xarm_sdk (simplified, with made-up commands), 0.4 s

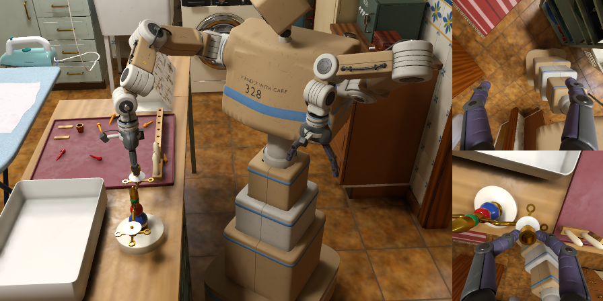R 497 -256 990, 0 0 -100, -71 -71 0, 23, tips 0 -20 146, 0 20 146. L 261 229 1040, 0 0 -100, 0 -100 0, 126, tips 0 75 146, 0 -74 147. Base. Camera 1329 634 1894, -68 -45 -58, -54 84 -1
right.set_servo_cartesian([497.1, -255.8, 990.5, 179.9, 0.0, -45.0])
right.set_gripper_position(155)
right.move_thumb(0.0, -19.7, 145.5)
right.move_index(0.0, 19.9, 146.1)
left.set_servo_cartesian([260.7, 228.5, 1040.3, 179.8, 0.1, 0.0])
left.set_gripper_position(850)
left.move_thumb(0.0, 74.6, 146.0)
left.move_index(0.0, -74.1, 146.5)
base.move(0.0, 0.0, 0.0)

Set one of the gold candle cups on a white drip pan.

right.set_servo_cartesian([497.0, -256.1, 986.2, 179.9, 0.0, -45.0])
right.set_gripper_position(56)
right.move_thumb(0.0, -4.0, 139.4)
right.move_index(0.0, -2.6, 136.9)
base.move(-0.1, -0.1, 0.0)
